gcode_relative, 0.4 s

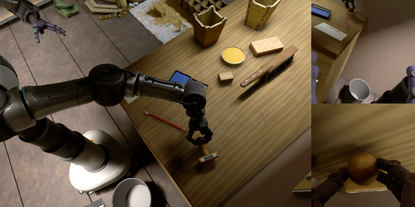R 282 -548 46, -28 -37 -88, 79 -61 0, 23, tips 0 -18 96, 8 17 97, -8 16 97. L 301 105 155, -19 -96 -19, -94 12 33, 83, tips 0 50 96, 8 -49 97, -8 -49 97. Camera 105 -571 628, 32 33 -89, 57 -82 -10

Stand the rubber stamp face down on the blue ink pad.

T1 G91 G1 X-0.6 Y-0.4 Z37.1 A7.9 B-5.9 C-9.0 S8.4
